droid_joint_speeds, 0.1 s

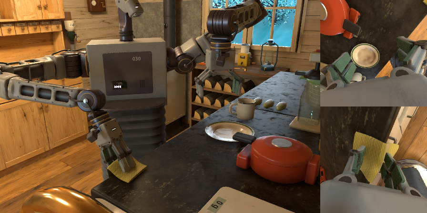R joints 93 46 -99 120 73 -57 123, 535 -37 911, 34 35 -87, -61 -62 -49, 51. L joints -17 126 32 116 126 -85 40, 457 295 1106, 0 0 -100, 0 -100 0, 112. Torso joints 279. Camera 1309 7 1383, -94 10 -34, 12 99 -3

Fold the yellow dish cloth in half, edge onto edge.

[-0.17, 0.35, 0.00, 0.32, -0.57, 0.43, 0.22, 0.62, 0.00, 0.00, 0.00, 0.00, 0.00, 0.00, 0.00, 0.00, 0.000]
